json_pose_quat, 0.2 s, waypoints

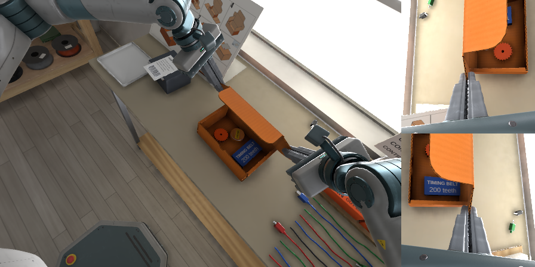R 722 -128 149, 39 37 -84, 92 -19 35, 2. L 732 137 150, 37 -40 -84, -93 -13 -35, 2. Base. Camera 389 -88 601, 37 29 -88, 74 -67 9
{"right": {"position": [0.722, -0.128, 0.149], "rotation": [0.010, -0.718, -0.637, -0.282], "gripper": 0.002}, "left": {"position": [0.732, 0.137, 0.150], "rotation": [0.020, 0.695, -0.660, 0.283], "gripper": 0.002}, "base": [0.000, 0.000, 0.000]}

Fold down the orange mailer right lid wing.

{"right": {"position": [0.711, -0.122, 0.145], "rotation": [0.006, -0.807, -0.502, -0.312], "gripper": 0.000}, "left": {"position": [0.720, 0.133, 0.144], "rotation": [0.018, 0.788, -0.531, 0.311], "gripper": 0.000}}
